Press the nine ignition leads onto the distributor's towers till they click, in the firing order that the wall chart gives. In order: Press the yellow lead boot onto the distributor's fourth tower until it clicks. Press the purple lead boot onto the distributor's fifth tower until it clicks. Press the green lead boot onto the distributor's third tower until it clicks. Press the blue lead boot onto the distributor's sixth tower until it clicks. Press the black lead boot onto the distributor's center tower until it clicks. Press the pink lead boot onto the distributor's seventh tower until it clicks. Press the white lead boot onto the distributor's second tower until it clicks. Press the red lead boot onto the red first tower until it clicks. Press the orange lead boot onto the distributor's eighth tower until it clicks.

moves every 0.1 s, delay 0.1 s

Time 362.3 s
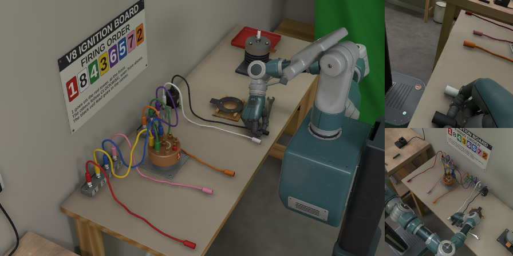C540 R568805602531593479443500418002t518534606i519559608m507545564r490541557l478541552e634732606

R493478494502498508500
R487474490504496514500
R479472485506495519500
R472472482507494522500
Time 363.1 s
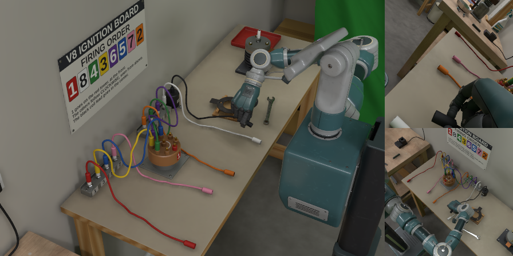C540 R547786591483598496458489410003t518534606i519558608m507545563r490542556l478542551e640724604

R463484478507494524500
R462485478507494524500
R461486478507493523500
R460487478507493523500
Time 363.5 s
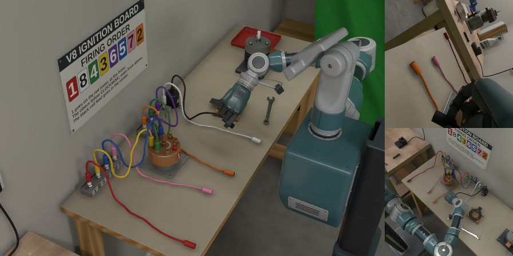C540 R529779583452587502471486405003t518534606i519558608m507545563r490542556l478542551e637728605

R460488478507494523500
R459489477507494523500e481517506
R458491478507494523500
R456492479507494523500
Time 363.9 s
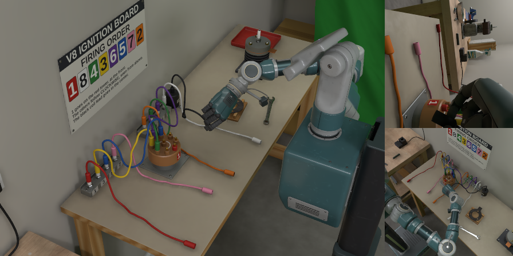C540 R511774575426567505484489402003t518534606i519558608m507545563r490542556l478542551e628736608

R455494479507494522500
R453495480507495521500
R455497483505496518500
R459499487504497513500
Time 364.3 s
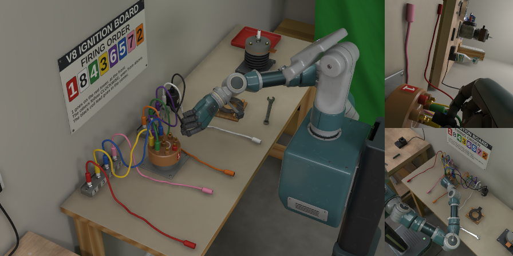C540 R491772568410543504493495400003t518534606i519558608m507545563r490542556l478542551e613749608

R467501491502498507500
R476502494e477509498
R488501497
hold
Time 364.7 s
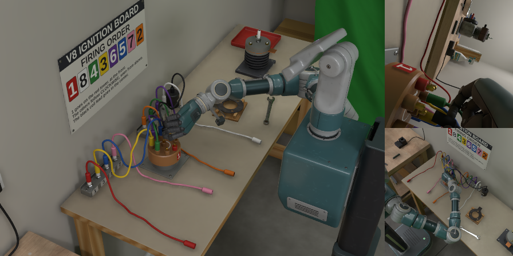C540 R480772566407537503496496400003t518534606i519558608m507545563r490542556l478542551e603754607

hold
R501500498
hold
hold
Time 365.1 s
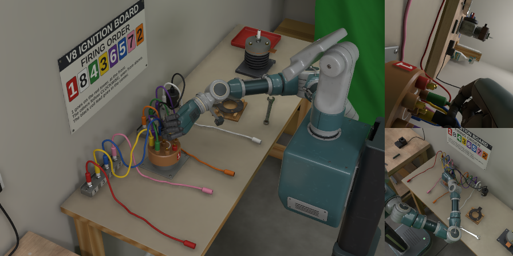C540 R480773566407537503495496400003t518534606i519558608m507545563r490542556l478542551e603754607

hold
R501500498
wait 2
R500499499
R500500498503500502500t503515492r499501500
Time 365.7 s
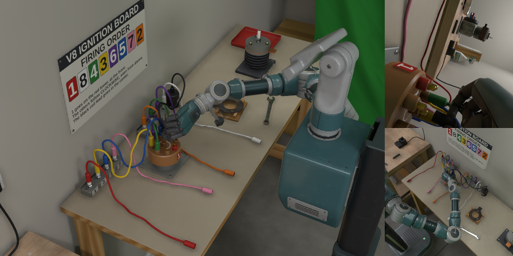C540 R480773566407537503495496400003t518534606i519558608m507545563r490542556l478542551e604754607

R500503497507499505500
R501505496508499506500
R501505497
R501505498
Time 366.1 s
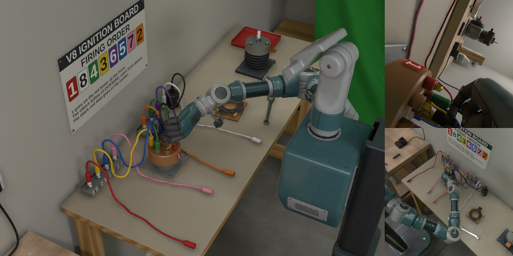C540 R480774565405531505496504400003t519534606i519558608m507545563r490543556l478542551e604755607

R500505499
R500505499499500500500
R500507499497500500500
R501509499495500500500
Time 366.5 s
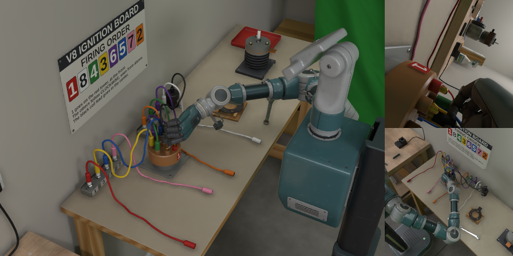C540 R480776565405530504496502400003t519534605i519558608m507545563r490543556l478542551e604757606

R501510499494500500500
R501512498494500500500
R501514498495500500500
R501514499495499499500
